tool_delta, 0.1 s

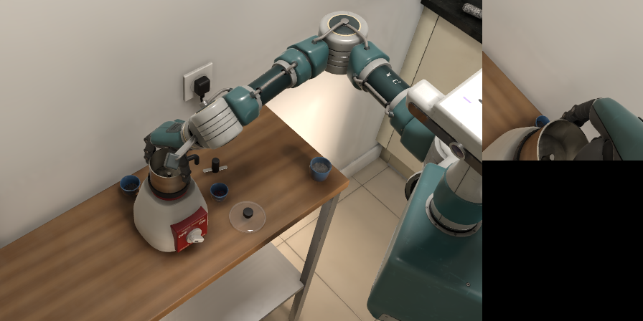R -86 998 768, -1 100 -1, -80 0 59, 73, tips 13 4 126, 24 92 127, 6 91 125, -11 43 56, -22 41 51. Base. Camera 2074, 5 78 62, 100 -6 0

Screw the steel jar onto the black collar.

R499499505501498540485t504535497i499485501m499476496r500500500l500500500 B500500500
